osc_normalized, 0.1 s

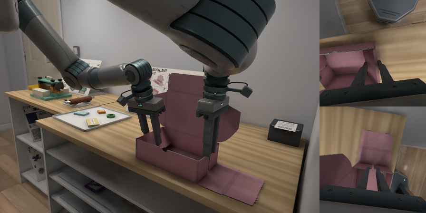R 578 -316 78, 1 0 -100, -94 -34 -1, 25. L 501 -115 51, 27 3 -96, -34 94 -7, 39. Base. Camera 104 -730 375, 55 80 -26, 83 -56 4

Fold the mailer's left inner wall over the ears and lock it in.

[0.000, 0.000, 0.000, 0.000, 0.000, 0.000, 0.59, -0.005, 0.016, -0.022, 0.020, 0.005, 0.000, 0.61, 0.000, 0.000, 0.000]
